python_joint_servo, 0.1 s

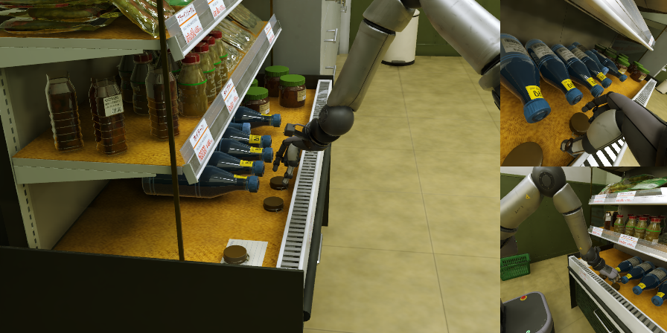R joints 137 29 -11 113 29 30 8, 504 -357 594, 38 18 -91, 42 -91 0, 39, tips 13 4 105, 13 74 106, 5 36 62, -8 33 55. Torso joints 481. Camera 358 817 1169, 16 -89 -43, -99 -17 -2
arm.servo_j([2.393, 0.507, -0.194, 1.976, 0.510, 0.531, 0.148])
arm.gripper.move(0.039)
arm.move_thumb(0.013, 0.004, 0.105)
arm.move_index(0.013, 0.074, 0.106)
arm.move_middle(0.005, 0.036, 0.062)
arm.move_ring(-0.008, 0.033, 0.055)
torso.move(0.481)

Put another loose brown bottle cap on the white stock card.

arm.servo_j([2.378, 0.536, -0.224, 1.922, 0.482, 0.489, 0.129])
arm.move_middle(0.005, 0.037, 0.062)
arm.move_ring(-0.009, 0.034, 0.055)
